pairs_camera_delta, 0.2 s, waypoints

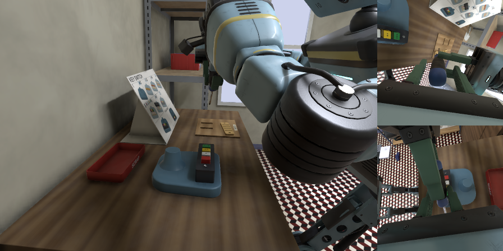R 74 -133 673, -2 94 -34, -100 -2 0, 31. L 74 -141 646, 0 39 92, 2 -92 39, 60. Base. Camera 364, 2 -95 -31

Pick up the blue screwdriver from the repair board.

R: position x=+0 y=+0 z=+0 grip=-31 | L: position x=+0 y=+3 z=+0 grip=-40 | base forward=+0 left=+0 turn_left=+0.0
